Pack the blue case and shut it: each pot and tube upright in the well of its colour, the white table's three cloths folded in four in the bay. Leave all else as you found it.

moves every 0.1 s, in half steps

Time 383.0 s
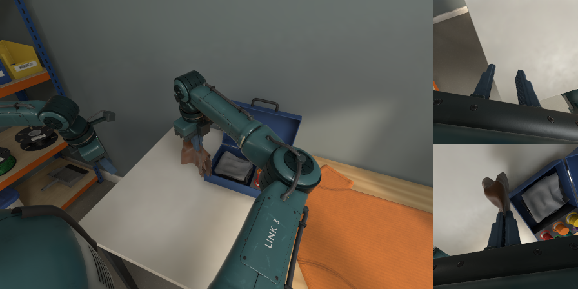C540 R496606377507599515567484573002e538565312 L429618361520597516562500421035e344568345

R535496523512480493500e516490492
R538496523512482493500
R542496525512482490500
R547498531514484488500
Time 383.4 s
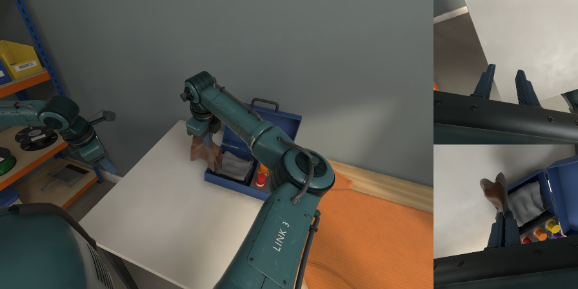C540 R504605382510596524555474579002e542564309 L429618361520597516562500421035e344567345

R548498533514484488500
R550500532514486488500
R550502532514486488500
R548502533514486488500
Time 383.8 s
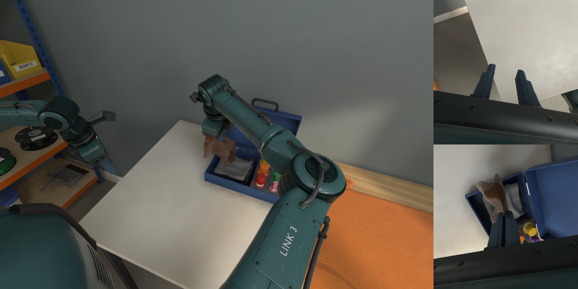C540 R513605388515593534545463581002e546564307 L429618361520597516562500421035e344567345

R545502533514484488500
R542502532514486488500
R546506537515492490500
R547508541515496493500
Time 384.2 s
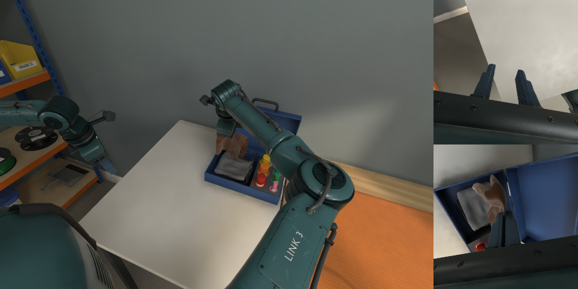C540 R525606396519587546532450581002e548566305 L429618361520597516562500421035e344567345

R543510539513500494500
R535508533513500494500
R523508525510500497500
R516504516506500498500
